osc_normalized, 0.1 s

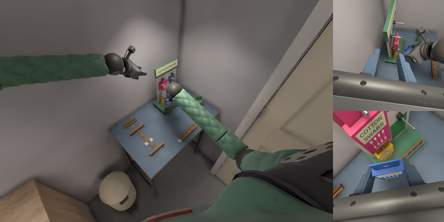R 823 -337 963, 60 -12 -79, -21 -98 -1, 57. L 827 -179 1208, 44 -65 -61, -89 -37 -25, 36. Base. Head -23 49. Camera 138 -32 1693, 60 -25 -76, -39 -92 0

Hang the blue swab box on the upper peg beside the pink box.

[0.022, -0.092, 0.039, 0.010, -0.013, 0.116, 0.00, 0.000, 0.000, 0.000, 0.000, 0.000, 0.000, 0.34, 0.000, 0.000, 0.000, 0.000, 0.000]
